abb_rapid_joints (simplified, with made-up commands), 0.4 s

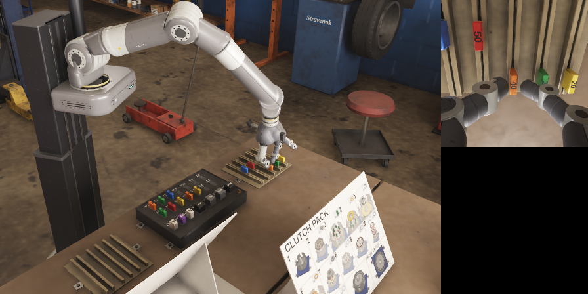R joints 6 63 23 81 -37 44 -51, 701 126 58, 5 10 -99, 44 89 11, 13, tips 0 -19 176, 30 125 157, 0 17 178, -30 123 159. Torso joints 908. Base. Camera 878 -1318 983, -21 83 -52, 97 26 2
MoveAbsJ [6.1,62.8,23.0,80.7,-36.5,43.8,-50.6], v10, fine, tool0;
g_MoveTo 12.9;
Set_thumb [0.0,-19.0,175.9];
Set_index [30.3,124.7,156.8];
Set_middle [0.0,17.2,177.7];
Set_ring [-30.3,122.7,158.8];
Set_torso [908.3];
Set_base [0.0,0.0,0.0];

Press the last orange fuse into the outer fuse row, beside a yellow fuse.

MoveAbsJ [5.9,63.7,22.7,80.4,-36.6,42.9,-50.2], v30, fine, tool0;
g_MoveTo 0.0;
Set_thumb [0.0,-11.5,175.0];
Set_index [30.3,124.0,157.1];
Set_middle [0.0,9.5,176.3];
Set_ring [-30.3,125.0,156.7];
